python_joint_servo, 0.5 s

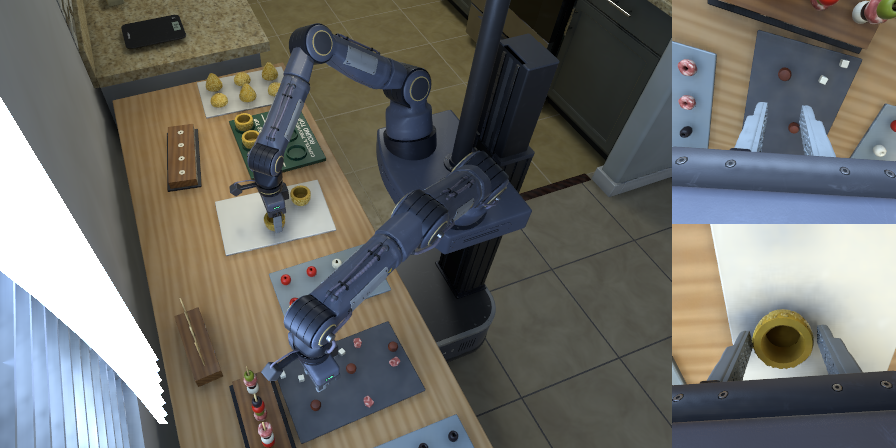R joints -12 57 16 77 -37 60 45, 535 -16 39, 0 0 -100, -1 -100 0, 67. L joints 21 56 -11 22 -9 93 -17, 599 507 166, 0 0 -100, 19 -98 0, 33. Torso joints 535. Base. Camera 716 932 1191, -22 -59 -78, -93 36 0
right.servo_j([-0.212, 1.003, 0.272, 1.349, -0.650, 1.050, 0.782])
right.gripper.move(0.067)
left.servo_j([0.365, 0.971, -0.196, 0.385, -0.152, 1.632, -0.292])
left.gripper.move(0.033)
torso.move(0.535)
base.move(0.000, 0.000, 0.000)

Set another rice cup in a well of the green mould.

right.servo_j([-0.216, 0.993, 0.275, 1.343, -0.643, 1.065, 0.778])
right.gripper.move(0.055)
